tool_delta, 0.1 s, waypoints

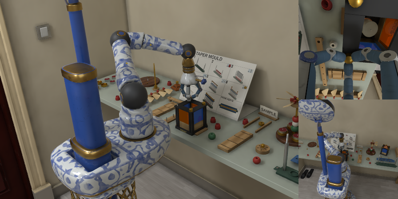R 145 761 1618, 1 100 0, -96 1 -27, 12, tips 0 -14 132, 13 8 133, -11 7 132. Base. Camera 891, -3 42 91, 100 8 0

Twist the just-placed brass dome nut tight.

R501500500500500505488t500507495i489494492m511493491 B500500500
